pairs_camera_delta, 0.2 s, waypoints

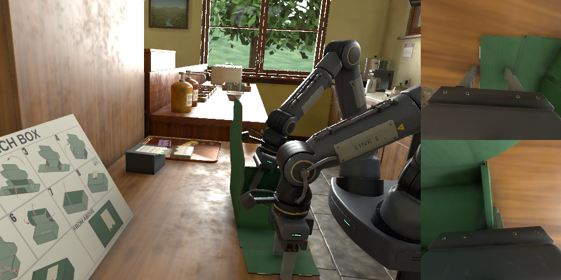R 138 147 1017, -36 90 24, -1 -26 97, 9. L 149 252 649, -5 94 34, 0 -34 94, 63. Base. Camera 419, 5 -96 -26

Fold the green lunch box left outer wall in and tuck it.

R: position x=-2 y=+9 z=+3 rotation rx=-0.4 ry=-0.1 rz=+1.6 grip=-9 | L: position x=+0 y=+0 z=+8 rotation rx=+0.0 ry=-0.5 rz=+0.2 grip=-1 | base forward=+0 left=+0 turn_left=+0.0
